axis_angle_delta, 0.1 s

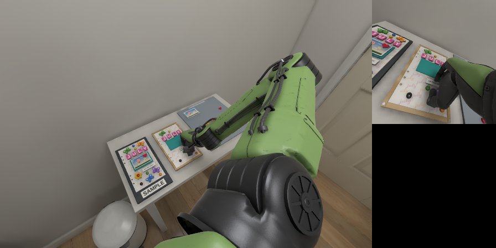R 350 -371 8, 5 12 -99, 89 -45 -1, 12, tips 18 28 107, 18 66 108, 6 43 74, -10 40 66. Base. Head -51 48. Camera 99 -62 625, 42 -52 -75, -78 -63 0

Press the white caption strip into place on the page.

position: -0.5 0.2 0.0; rotation: 0.24 0.05 -0.97 4.6; gripper: 1.2; thumb: 0.0 0.0 0.0; index: 0.0 0.0 0.0; middle: 0.0 0.0 0.0; ring: 0.0 0.0 0.0
base: 0.0 0.0 0.0
head: 0.1 0.0
